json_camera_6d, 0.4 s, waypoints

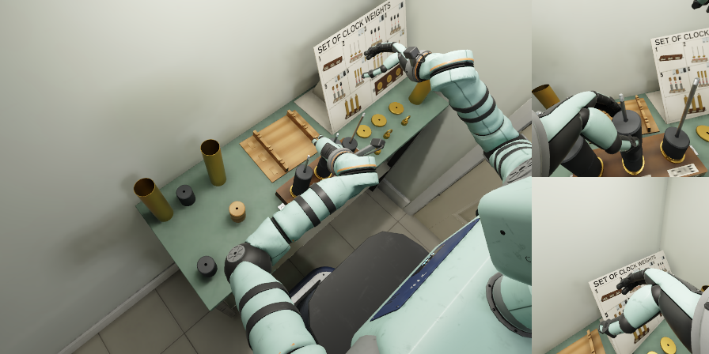R 252 -278 761, -75 12 65, 25 -86 45, 58, tips 12 4 104, 20 75 106, 5 75 105. L 174 -76 818, 33 -3 94, 79 55 -26, 38, tips 14 -13 105, 20 -64 105, 5 -64 106. Base. Camera 866, 2 -46 -89
{"right": {"position": [0.252, -0.278, 0.761], "rotation": [-0.608, -0.500, -0.616, 0.253, -0.858, 0.447], "gripper": 0.058, "thumb": [0.012, 0.004, 0.104], "index": [0.020, 0.075, 0.106], "middle": [0.005, 0.075, 0.105]}, "left": {"position": [0.174, -0.076, 0.818], "rotation": [0.508, -0.836, -0.206, 0.795, 0.548, -0.262], "gripper": 0.038, "thumb": [0.014, -0.013, 0.105], "index": [0.020, -0.064, 0.105], "middle": [0.005, -0.064, 0.106]}, "base": [0.000, 0.000, 0.000]}

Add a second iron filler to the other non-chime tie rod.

{"right": {"position": [0.252, -0.278, 0.761], "rotation": [-0.612, -0.492, -0.619, 0.245, -0.862, 0.444], "gripper": 0.059, "thumb": [0.013, 0.003, 0.104], "index": [0.020, 0.074, 0.105], "middle": [0.005, 0.075, 0.105]}, "left": {"position": [0.174, -0.062, 0.842], "rotation": [0.508, -0.836, -0.207, 0.794, 0.548, -0.263], "gripper": 0.023, "thumb": [0.018, -0.046, 0.094], "index": [0.018, -0.047, 0.101], "middle": [0.005, -0.047, 0.100]}, "base": [0.000, 0.001, -0.001]}
